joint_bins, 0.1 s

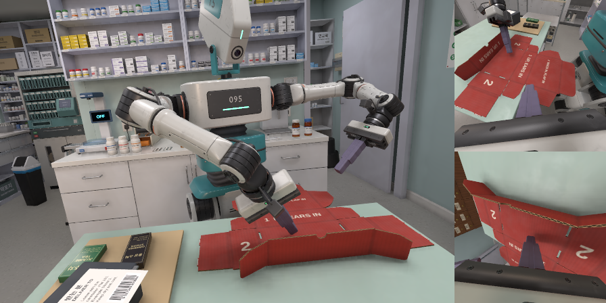R joints 97 19 -121 66 -30 60 37, 513 -16 896, -22 55 -80, -30 -82 -48, 0. L joints 108 79 -118 107 -42 63 -68, 397 237 970, 0 -74 -68, -98 -13 15, 0. Torso joints 363. Base. Camera 995 -318 1242, -92 29 -24, 32 94 -9

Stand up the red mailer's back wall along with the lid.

126 128 128 128 127 126 127 0 121 136 128 119 139 141 94 0 128 128 128 128
